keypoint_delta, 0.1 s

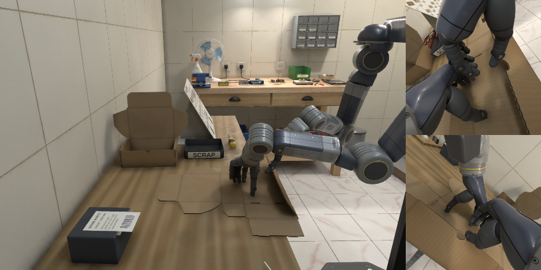R 202 426 884, -28 96 -4, -95 -28 -14, 20, tips 17 34 123, 21 68 125, 4 69 125, -12 69 122, -28 71 109. L 143 472 855, -1 100 0, 23 1 -97, 73, tips 16 -2 125, 21 -90 126, 4 -92 125, -12 -92 122, -27 -92 108. Base. Camera 1289, 0 32 95, 100 1 0

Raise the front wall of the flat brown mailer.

R503513500537511507467492496t495463500i500500500m500500500r500500500l500500500 L501512499498499514505499485t499496500i500502500m500502500r500500500l500498500
